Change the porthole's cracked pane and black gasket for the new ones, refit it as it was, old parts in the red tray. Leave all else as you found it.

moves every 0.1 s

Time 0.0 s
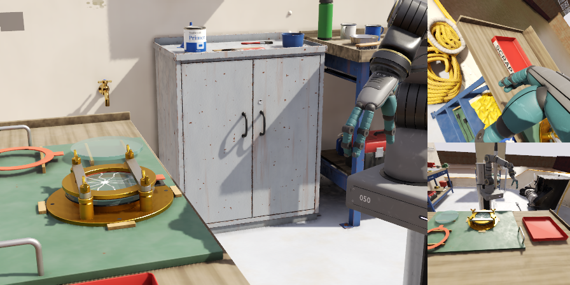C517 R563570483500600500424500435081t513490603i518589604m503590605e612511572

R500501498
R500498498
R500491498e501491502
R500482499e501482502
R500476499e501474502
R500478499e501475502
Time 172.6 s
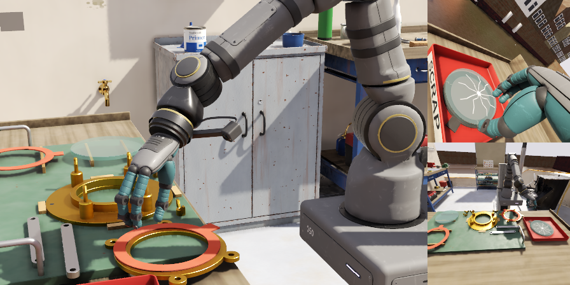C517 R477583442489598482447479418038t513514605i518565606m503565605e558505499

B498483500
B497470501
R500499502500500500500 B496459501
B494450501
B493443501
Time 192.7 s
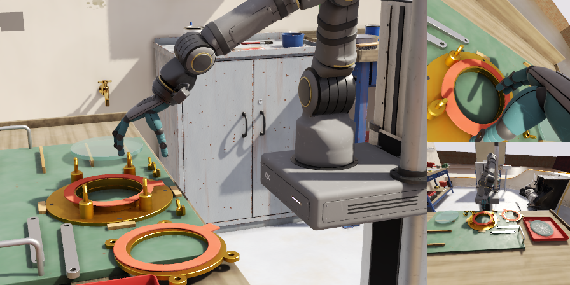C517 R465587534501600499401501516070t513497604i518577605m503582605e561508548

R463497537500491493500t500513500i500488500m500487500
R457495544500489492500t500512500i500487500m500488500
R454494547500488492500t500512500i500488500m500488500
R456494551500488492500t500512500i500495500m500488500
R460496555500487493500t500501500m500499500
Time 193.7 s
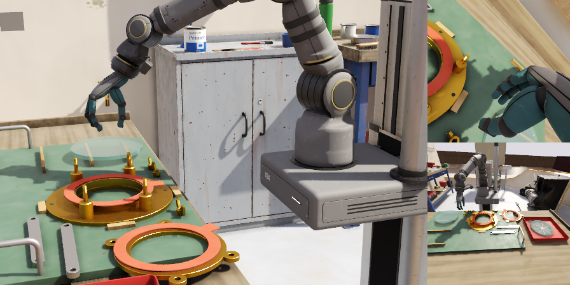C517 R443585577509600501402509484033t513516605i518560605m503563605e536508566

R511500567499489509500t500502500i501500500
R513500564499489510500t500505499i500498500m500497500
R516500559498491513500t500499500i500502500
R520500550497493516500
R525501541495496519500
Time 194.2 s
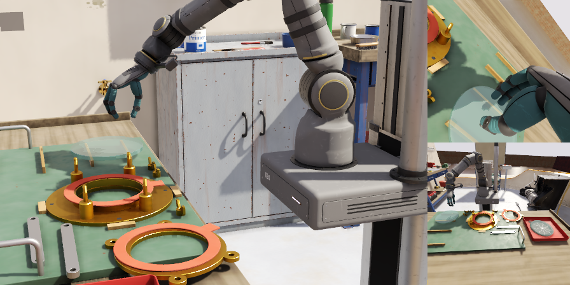C517 R449585601492600497404492472029t513519604i518560605m503560605e539507577

R527500534495498520500
R526501528495499520500
R521500521496500516500
R513500512
R506500505499500505500
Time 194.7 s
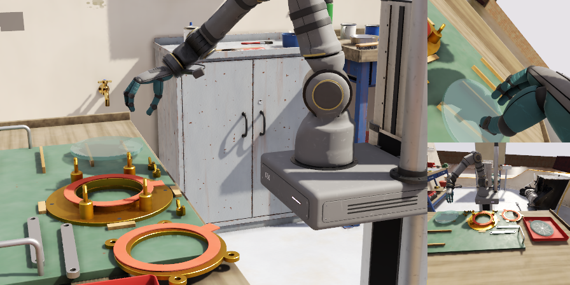C517 R457585610471595491409470472029t513518605i518560605m503560605e544505582

hold
hold
hold
hold
R502506501498500507500
R503512504496500514500
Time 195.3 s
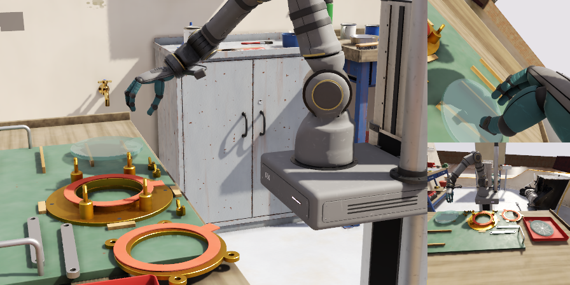C517 R457585610469595491410468472029t513518605i518560605m503560605e544505582

R504517507494500519500e473511510
R504518508493500522500
R504518509493500523500
R504518509493501523500
R504519509494501523500
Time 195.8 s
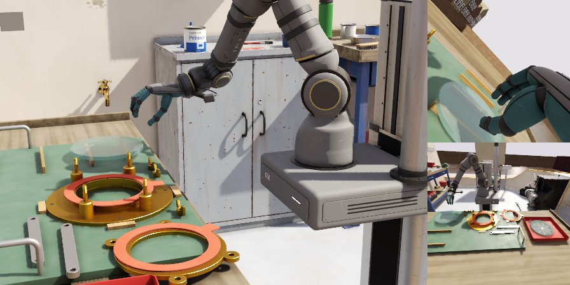C517 R458592613444581482423441476030t513518605i518560605m503560605e533510587

R504520508494501523500
R503520507494500522500
R503521506494500519500
R502522504496500514500
R501522502497500509500
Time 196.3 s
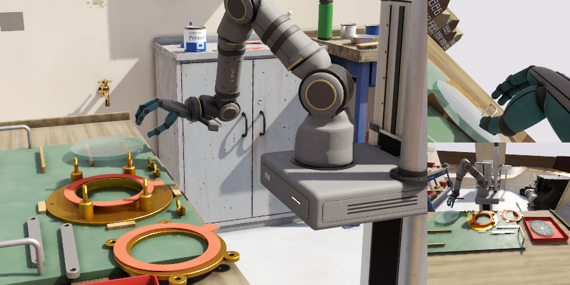C517 R458599616424561477442421482030t513518605i518560605m503560605e520523598

R500523500
R498522498499500503500
R494518497
R488512495
R484506494500500501500
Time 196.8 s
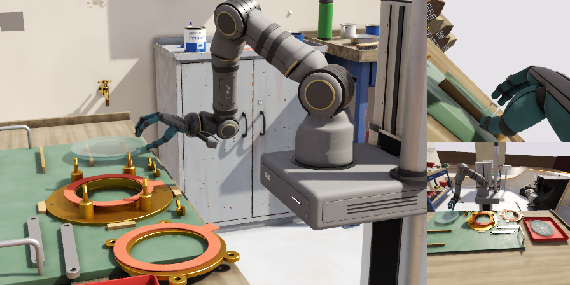C517 R457607616421556476446417483030t513518605i518560605m503560605e515531602

R483502493
R488501495
hold
R497500498
Ri500497500m500498500
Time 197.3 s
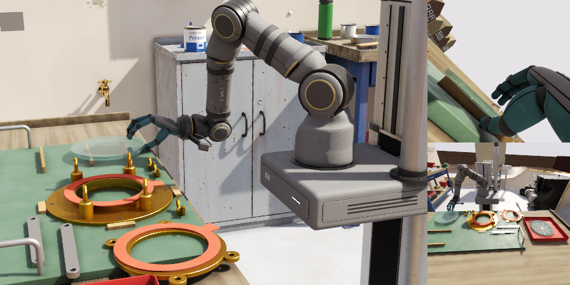C517 R452607615421556476447417483030t513518605i518560605m503560605e514532601

Ri500495500m500496500
Ri500495500m500496500
Ri500495500m500496500
Ri500495500m500496500
Ri500495500m500496500
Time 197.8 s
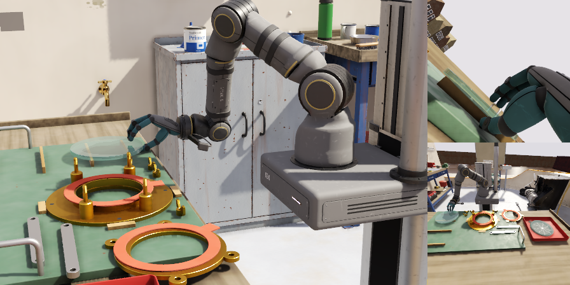C517 R452607615421556476447417483024t513518605i518554605m503555605e514532601

Rt500501500i500495500m500496500
Ri500495500m500495500
Ri500494500m500495500
Ri500494500m500495500
Ri500494500m500495500
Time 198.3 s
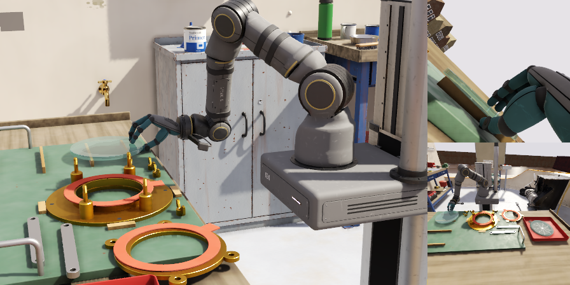C517 R452607615421556476447417483017t513518605i518546606m503548605e514532601

Rm500495500
Ri500499499m500495500
Rt501515497i499491496m500498498
Rt502528491i498483492m501494496
Rt504536485i498478488m501491493
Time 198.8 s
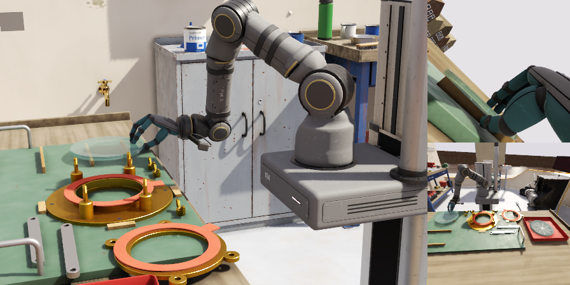C517 R452607615421556476447417483012t513520604i518543605m503545605e514532601

Rt503534486m501490494
Rt503532487m500489494
Ri498478488
hold
hold
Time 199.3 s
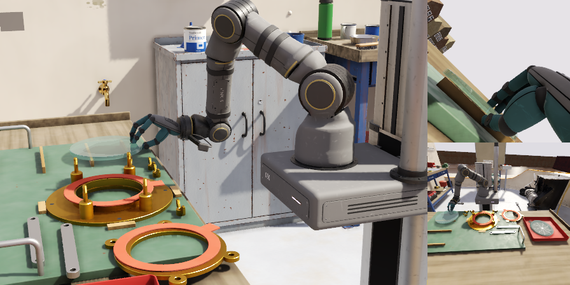C517 R452607615420555475448416484010t512521604i517543605m503545604e514532601

R499495499
R498489498
R497484497
R497481497
R495479497
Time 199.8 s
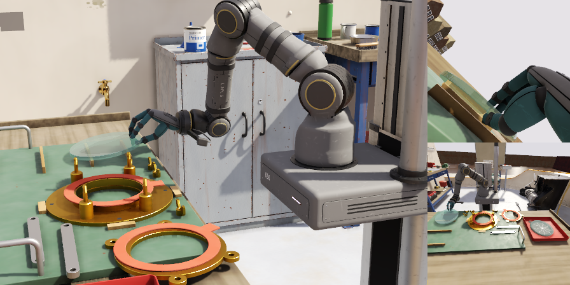C517 R452603614420555476448416484008t513524604i518543605m502545604e515529600

R493475497
R490470496
R487465495500500498500
R483462493501500495500t503527488i498477487
R479461492503500491500
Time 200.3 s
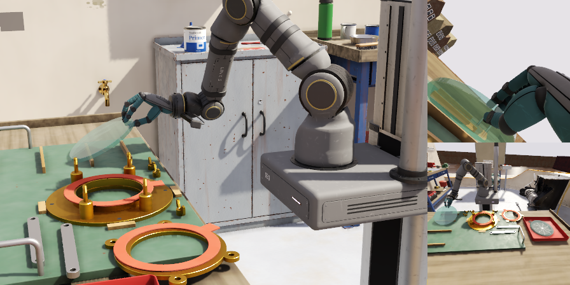C517 R447591613422557476445418483005t512526603i518542605m503543604e521521595

R476462490505500486500
R473464490506500482500
R470467489507500479500
R467469489507501478500t504525490m502490494
R464472488507501479500
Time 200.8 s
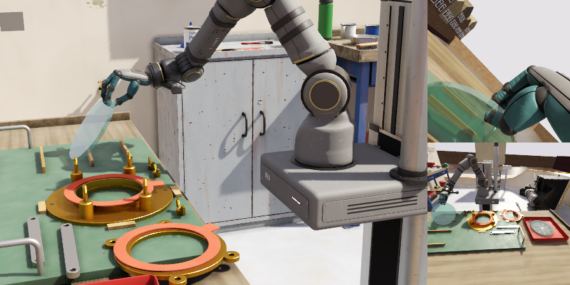C517 R436579609439577480427436477004t512527603i517543605m504544605e530512586

R463474488507501480500
R461477487507501480500
R462477487507501481500
R471469490506501486500t505526489i498479488m497489493
R482458493504501491500
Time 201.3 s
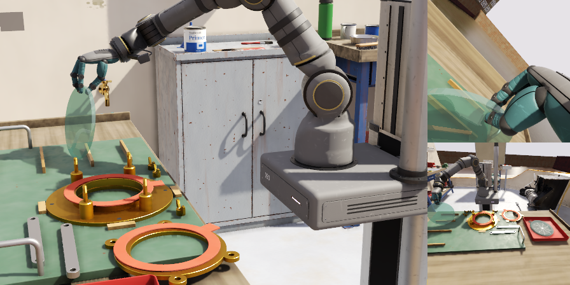C517 R422570605462592488412461472004t510526603i517541605m506544605e526513581

R492448497502501495500
R498445498t507526489m502489493
R500450499500501498500m503491494
R501459498
R501473498
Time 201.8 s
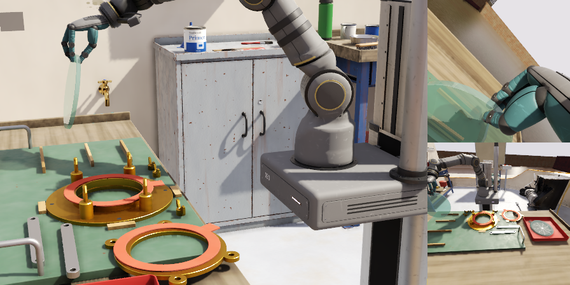C517 R420553605467594490410466473004t513526603i517542605m504543604e527513580

hold
R501494499501500500500t504526489m497490493
hold
hold
hold
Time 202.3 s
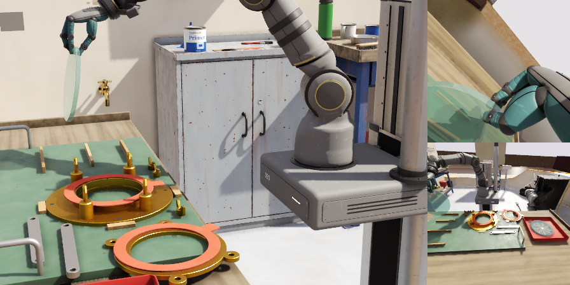C517 R420548605468594491410467472004t513526603i518542605m507543604e527513580

hold
B501506500
B502517500
B503529500
B504540500
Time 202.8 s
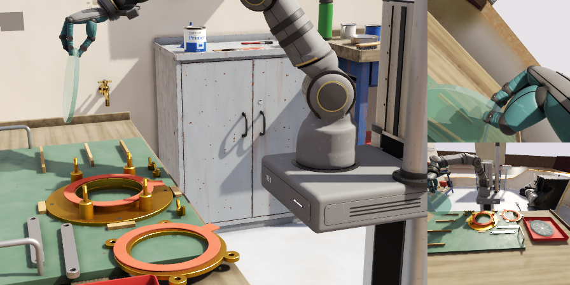C517 R421548599468594491410467472004t513526603i518542605m507543604e528513573

B505548501
Rt505526488m497489493 B506555501
B507561500
B507564500
Rt505526489m499490494 B507565500
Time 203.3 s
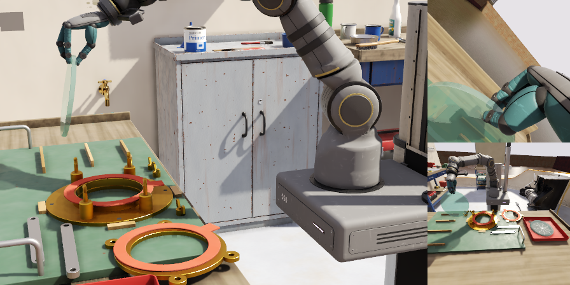C517 R426548568468594491410467472004t514526603i518542605m505543604e533513544

B507564500
Ri498478487m500492495 B507561500
Rt503526489m502496498 B507555500
B506547500
B505537500
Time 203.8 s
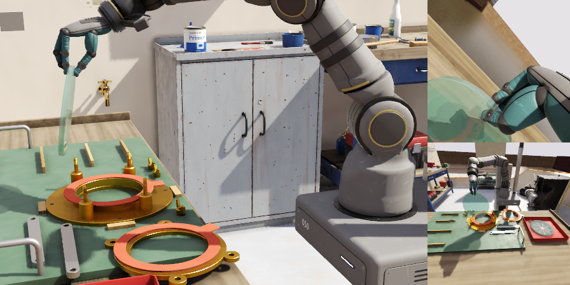C517 R432548537468594491410467472004t516526603i517543605m503542603e539513513

Rt501525489i498477486m501494496 B503526500
B502514500
hold
hold
hold
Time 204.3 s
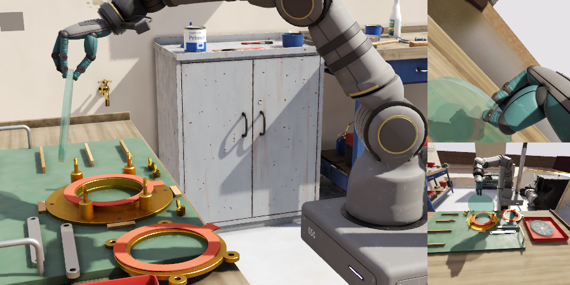C517 R433549531468594491410467472004t515526603i517543605m503542603e540513506

hold
hold
hold
Rt500525490
hold
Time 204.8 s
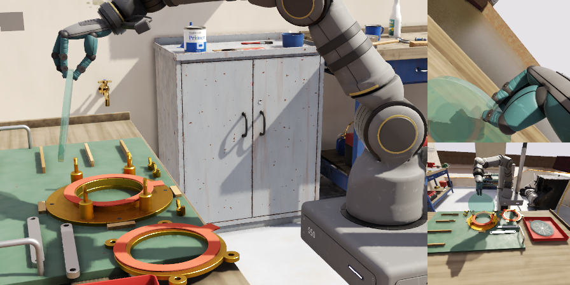C517 R433549530468594491410467472004t515526603i517543605m503542603e540513506

hold
R511506501
R519515503499499501500
R521523503
R516524502
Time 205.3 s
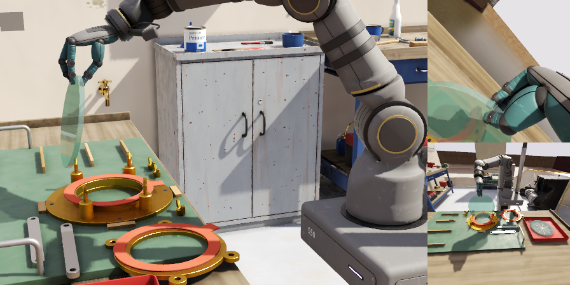C517 R437553531467594490410466472004t512525603i517542605m503543604e543511506

R509518500
hold
hold
hold
hold
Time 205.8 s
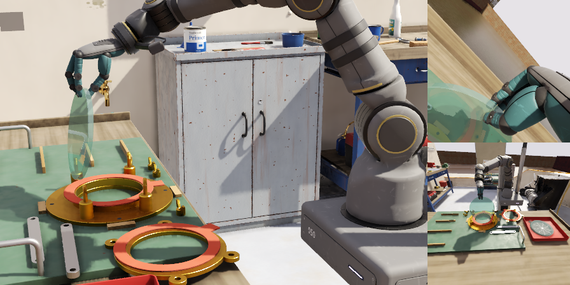C517 R439558532467594490410466472005t512526603i517541605m503544604e544511507

R502498499
R502499499
R499503500
R497508500
R495511501
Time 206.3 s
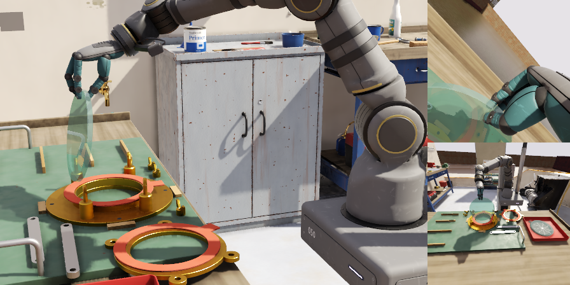C517 R438559532468594490410466472005t512526603i517541605m503544604e543511507

R494512500
R496511500
R498509500t504526489i498479488
R500507500
R503506500500500501500
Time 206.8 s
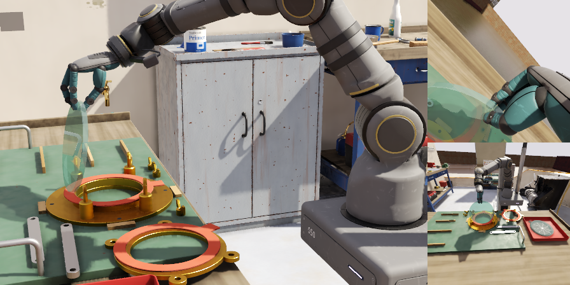C517 R436564532468594490410466472005t512526603i517542605m503544604e540513507

R510504502499500504500
R518503504498500508500
R525503507496500511500
R529505508495500513500
R531508509495500514500
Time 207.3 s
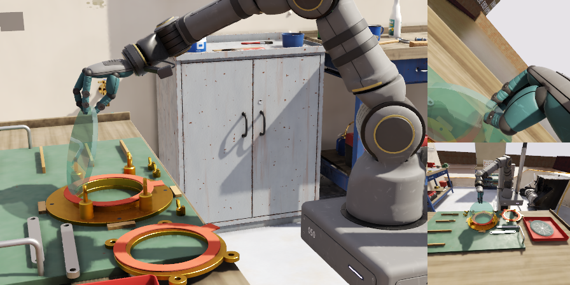C517 R442567534458590487414456473005t512526603i518541605m503544604e545510509

R531510509496500514500
R530512509496500514500
R529513508496500514500
R528516508495500514500
R527517508495500515500
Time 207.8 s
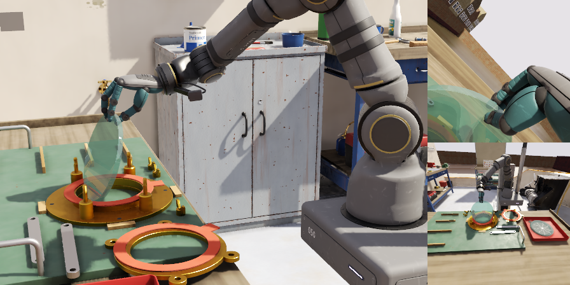C517 R452572537442579481424439476005t511526603i518542605m503544604e549509511

R526519508495500515500
R525520507495500515500
R524522506495500514500t506525490i497478487m501490494
R521526505496500514500
R519529503496500513500
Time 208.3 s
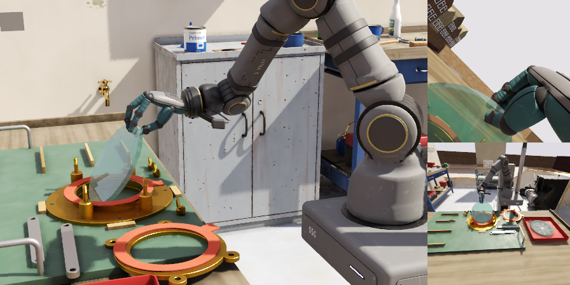C517 R462579541427565477438424481004t511526603i518542605m501544604e545512517

R516531502496500512500i497478487m503492496
R513534500496499509500
R509534498497499506500t505527488i497480489
R506529499498499504500
R501526498
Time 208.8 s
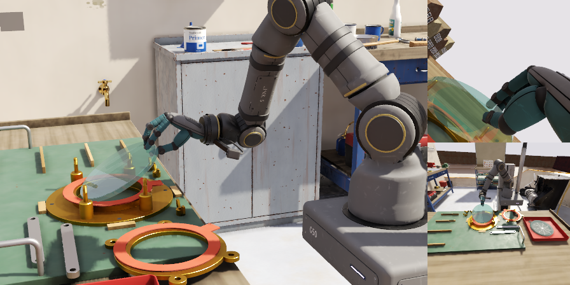C517 R469589543419553475449415484004t513525603i518541605m504542602e538520524

R497523496
R496519495
R493516493
R491515492
R489512492
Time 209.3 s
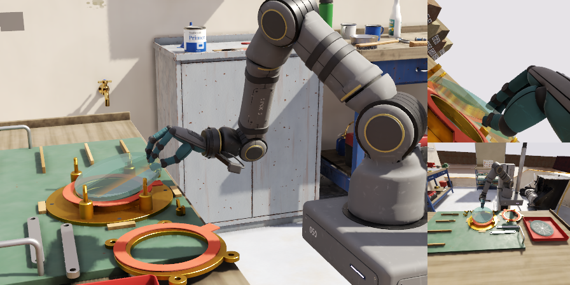C517 R469595543419552475450415485005t512522604i518538604m504541602e534525527

R488509492
R489505493
R487505492
R485505491
R484506491
